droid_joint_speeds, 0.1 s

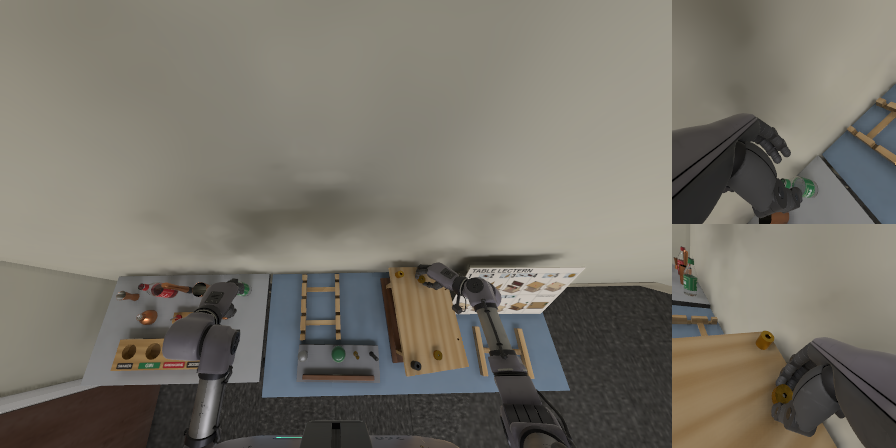R joints -12 29 86 76 -52 -56, 359 -334 187, -2 26 -96, 80 58 14, 20, tips 13 29 123, 22 64 124, 5 66 125, -12 43 56, -28 40 51. L joints -35 9 138 0 -70 0, 270 306 351, -7 12 -99, -99 7 8, 42, tips 15 -19 124, 23 -75 126, 5 -75 125, -11 -40 66, -27 -37 59. Torso joints 765. Base. Head 0 67. Camera 218 0 1074, 39 0 -92, 0 -100 0

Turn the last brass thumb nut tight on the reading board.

[-0.21, -0.11, 0.28, -0.58, 0.40, 0.98, 0.94, 0.000, 0.000, 0.000, 0.000, 0.000, 0.000, 0.000, 0.000, 0.000, 0.000, 0.000, 0.000, 0.000, 0.000, 0.000, -0.01, 0.00, 0.00, 0.00, 0.00, 0.00, 0.56, 0.000, 0.000, 0.000, 0.000, 0.000, 0.000, 0.000, 0.000, 0.000, 0.000, 0.000, 0.000, 0.000, 0.000, 0.000, 0.000, 0.000, 0.000, 0.00, 0.00, 0.00]
